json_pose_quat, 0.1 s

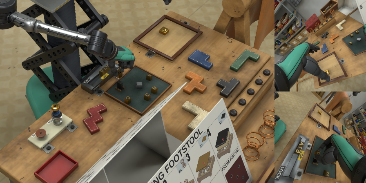R 515 -289 66, 1 0 -100, 20 98 0, 5, tips 15 31 124, 16 58 125, 6 44 67, -9 40 59, -21 40 54. L 495 -47 240, 0 0 -100, -100 0 0, 96, tips 15 12 123, 21 -106 124, 4 -106 125, -13 -107 122, -28 -104 102. Camera 1206 -1244 1175, -38 59 -72, 83 56 2
{"right": {"position": [0.515, -0.289, 0.066], "rotation": [0.004, 0.103, 0.995, -0.001], "gripper": 0.005, "thumb": [0.015, 0.031, 0.124], "index": [0.016, 0.058, 0.125], "middle": [0.006, 0.044, 0.067], "ring": [-0.009, 0.040, 0.059], "little": [-0.021, 0.040, 0.054]}, "left": {"position": [0.495, -0.047, 0.240], "rotation": [0.000, 0.707, -0.707, 0.000], "gripper": 0.096, "thumb": [0.015, 0.012, 0.123], "index": [0.021, -0.106, 0.124], "middle": [0.004, -0.106, 0.125], "ring": [-0.013, -0.107, 0.122], "little": [-0.028, -0.104, 0.102]}}

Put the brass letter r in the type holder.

{"right": {"position": [0.502, -0.295, 0.077], "rotation": [0.002, -0.064, 0.998, 0.000], "gripper": 0.000, "thumb": [0.017, 0.045, 0.120], "index": [0.018, 0.047, 0.120], "middle": [0.006, 0.044, 0.065], "ring": [-0.009, 0.040, 0.058], "little": [-0.021, 0.041, 0.053]}}
